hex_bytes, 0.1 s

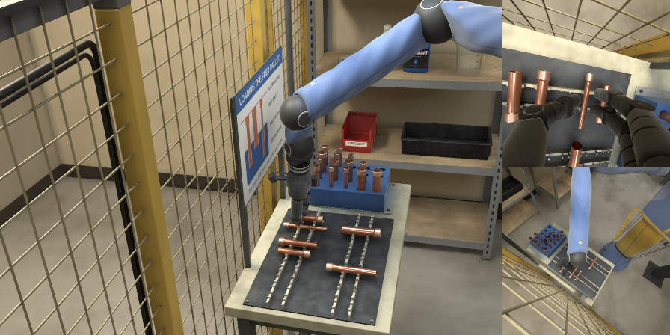R 76 909 1448, -2 97 24, 18 -23 96, 17, tips 0 -20 177, 15 23 178, -15 16 178. Base. Camera 976, -3 46 89, 100 7 0

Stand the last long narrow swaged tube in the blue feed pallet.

80C807829800800800E3B800800800800800800800800800800800800
